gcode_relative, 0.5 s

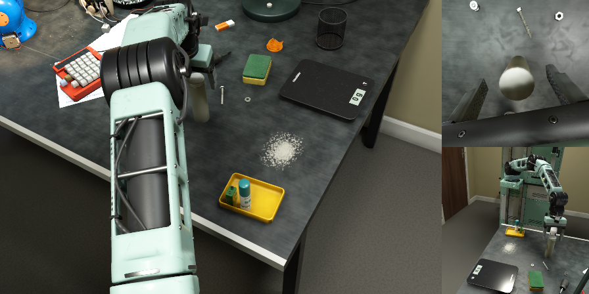R 830 282 132, 20 5 -98, 28 -96 1, 84. Camera 194 -252 885, 50 38 -78, 52 -85 -8

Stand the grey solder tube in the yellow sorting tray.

G91 G1 X2.0 Y0.1 Z-9.5 A0.1 B0.3 C0.0 S84.5
